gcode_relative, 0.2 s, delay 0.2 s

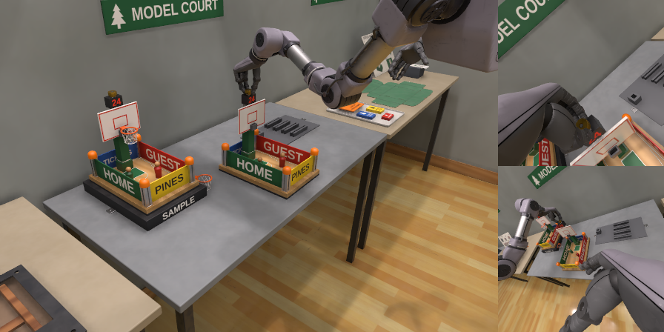R 349 -213 410, -57 67 -48, 82 38 -43, 96, tips 15 -12 123, 26 105 124, 5 106 125, -16 106 122, -40 102 103. L 659 247 312, 0 0 -100, -98 -20 0, 16, tips 18 -30 124, 22 -62 125, 5 -62 125, -12 -43 56, -28 -40 50. Base. Camera -505 947 753, 75 -45 -49, -51 -86 1

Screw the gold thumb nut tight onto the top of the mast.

T2 G91 G1 X0.3 Y0.4 Z0.2 A0.0 B0.0 C-7.6 S1.6
